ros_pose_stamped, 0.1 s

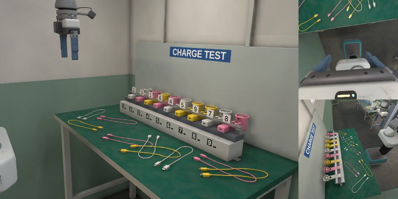R 383 66 408, 0 0 -100, 0 -100 0, 110. Base. Camera 104 -847 472, 55 80 -23, 83 -56 2
pose: {position: {x: 0.3834, y: 0.0662, z: 0.4083}, orientation: {x: 1.000, y: 0.000, z: 0.001, w: 0.000}}
gripper: {position: 0.1100}
base: {forward: 0.0000, left: 0.0000, turn_left: 0.000}

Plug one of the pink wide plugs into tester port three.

pose: {position: {x: 0.3858, y: 0.0662, z: 0.4073}, orientation: {x: 1.000, y: 0.000, z: 0.000, w: 0.000}}
base: {forward: 0.0229, left: 0.0012, turn_left: 0.018}
